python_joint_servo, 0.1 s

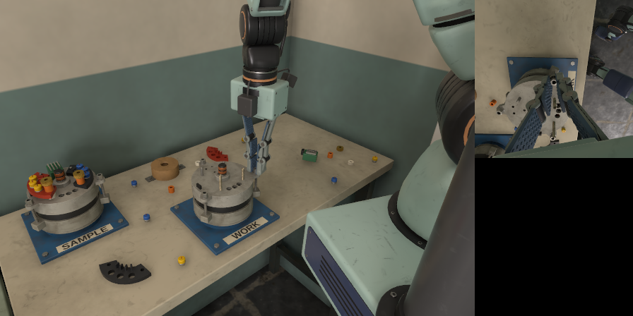R joints -51 26 -35 128 28 33 47, 380 128 124, 0 0 -100, -78 -62 0, 10. Torso joints 376. Base. Camera -203 349 513, 82 -25 -52, -29 -96 0
arm.servo_j([-0.886, 0.461, -0.610, 2.231, 0.486, 0.578, 0.813])
arm.gripper.move(0.010)
torso.move(0.376)
base.move(0.000, 0.000, 0.000)

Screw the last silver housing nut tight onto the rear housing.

arm.servo_j([-1.005, 0.509, -0.748, 2.234, 0.618, 0.609, 1.205])
arm.gripper.move(0.000)
torso.move(0.377)
